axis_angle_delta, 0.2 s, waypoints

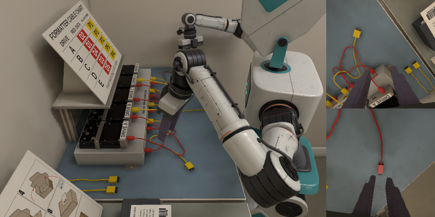R 420 -354 83, -18 18 -97, -71 -71 0, 23. L 377 321 211, 25 -7 -97, 26 97 0, 44. Base. Camera 217 867 722, 24 -77 -60, -96 -29 -1

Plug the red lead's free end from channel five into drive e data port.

right position: 0.0 0.1 -0.4; rotation: -0.08 -0.06 0.99 0.2
left position: 0.0 0.0 0.0
base: 0.0 0.0 0.0
